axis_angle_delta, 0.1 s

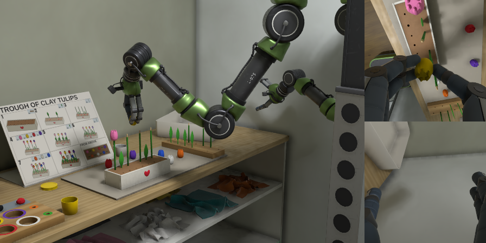R 572 -253 212, 99 -7 -12, 12 0 99, 126, tips 0 -75 146, 12 74 147, -12 74 147. L 480 526 227, 0 -3 -100, 98 -21 0, 15, tips 0 17 143, 12 -15 146, -12 -16 146. Base. Camera -872 1472 611, 73 -64 -23, -66 -75 0

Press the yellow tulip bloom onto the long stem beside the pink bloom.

right position: 0.0 0.0 0.0; rotation: 0.95 -0.07 0.29 0.1; thumb: 0.0 0.0 0.0; index: 0.0 0.0 0.0; middle: 0.0 0.0 0.0
left position: 0.1 -0.6 -2.1; rotation: -0.79 0.19 -0.59 0.5; gripper: 0.0; thumb: 0.0 -2.7 -1.4; index: 0.0 2.3 -1.1; middle: 0.0 2.3 -1.1
base: 0.0 0.0 0.0
